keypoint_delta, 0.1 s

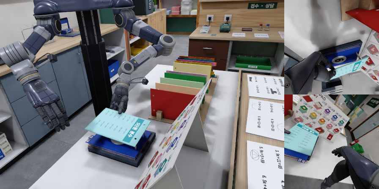R -313 375 546, 0 100 0, 77 0 -64, 96, tips 15 -12 123, 21 106 124, 4 106 125, -13 107 122, -28 104 102. L -123 468 691, -7 -2 -100, 19 -98 1, 0, tips 15 -39 124, 17 -52 125, 6 -45 62, -10 -43 56, -22 -42 51. Base. Camera 562, -3 48 87, 100 6 0

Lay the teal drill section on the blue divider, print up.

R500500500t500500500 L500505500498495500499495499t507470485i506528485m500501501r500500500l500500500 B500500500
